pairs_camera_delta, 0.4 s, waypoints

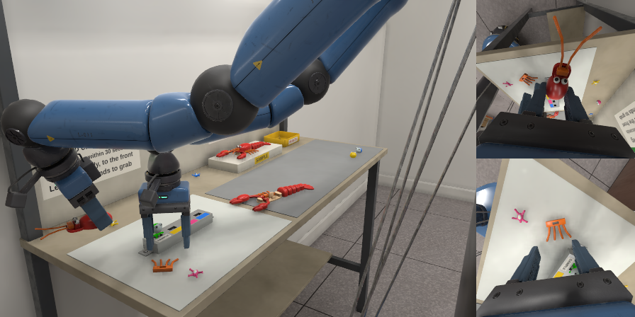R -142 169 795, 2 96 29, -100 4 -6, 63. L -268 111 747, 28 75 61, -62 -34 71, 37. Base. Camera 428, -1 -96 -29

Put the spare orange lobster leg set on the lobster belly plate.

R: position x=+0 y=+2 z=+1 | L: position x=+0 y=+1 z=+1 grip=-10 | base forward=+0 left=+0 turn_left=+0.0
